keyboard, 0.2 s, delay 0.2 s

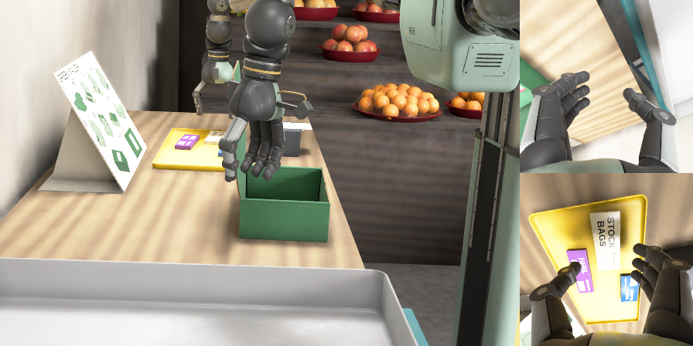R -107 439 2222, -1 100 0, 100 1 -9, 77, tips 0 -48 145, 23 47 146, 0 47 146, -23 46 146. L -10 329 1202, -13 99 -2, -58 -9 -81, 50, tips 0 35 145, 23 -33 146, 0 -33 147, -23 -33 146. Base. Camera 1309, 1 27 96, 100 -4 0

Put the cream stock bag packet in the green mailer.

R> d1 f20 w1 x4 thumb 0 -1 0 index 0 1 0 middle 0 1 0 ring 0 1 0 L> x1
